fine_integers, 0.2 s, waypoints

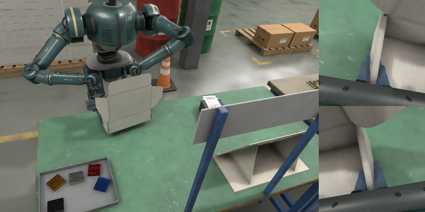R 475 -178 840, 55 7 -83, 13 -99 0, 9. L 444 50 838, 55 7 -83, 12 -99 0, 9. Base. Camera 1326 -314 1679, -68 35 -65, 39 92 9
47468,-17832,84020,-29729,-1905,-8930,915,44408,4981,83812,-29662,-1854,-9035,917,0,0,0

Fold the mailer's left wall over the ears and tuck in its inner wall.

47721,-17979,83844,-29817,-1667,-8827,0,44403,4763,83755,-29718,-1546,-9113,0,2279,-2141,804
